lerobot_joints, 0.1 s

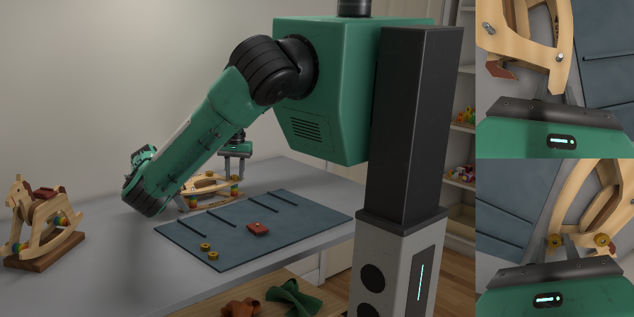R joints 86 23 -120 89 -94 58 -59, 584 -104 80, 0 0 -100, 80 60 0, 35. L joints 36 22 -46 72 73 -79 100, 593 99 17, -16 -53 -83, -95 30 0, 26. Torso joints 720. Base. Camera -684 951 673, 73 -61 -31, -64 -77 2
{"right_j1.pos": 85.9, "right_j2.pos": 22.6, "right_j3.pos": -120.4, "right_j4.pos": 88.7, "right_j5.pos": -93.9, "right_j6.pos": 57.8, "right_j7.pos": -58.8, "right_grip.pos": 32, "left_j1.pos": 36.0, "left_j2.pos": 22.4, "left_j3.pos": -46.5, "left_j4.pos": 71.9, "left_j5.pos": 72.8, "left_j6.pos": -79.2, "left_j7.pos": 99.7, "left_grip.pos": 24, "t1.pos": 720.4, "forward.pos": 0.0, "left.pos": 0.0, "turn_left.pos": 0.0}

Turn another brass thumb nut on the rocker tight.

{"right_j1.pos": 86.4, "right_j2.pos": 22.4, "right_j3.pos": -121.1, "right_j4.pos": 88.8, "right_j5.pos": -93.3, "right_j6.pos": 57.3, "right_j7.pos": -47.8, "right_grip.pos": 15, "left_j1.pos": 36.0, "left_j2.pos": 22.4, "left_j3.pos": -46.5, "left_j4.pos": 72.0, "left_j5.pos": 72.8, "left_j6.pos": -79.2, "left_j7.pos": 99.7, "left_grip.pos": 24, "t1.pos": 720.1, "forward.pos": 0.1, "left.pos": 0.2, "turn_left.pos": 0.0}
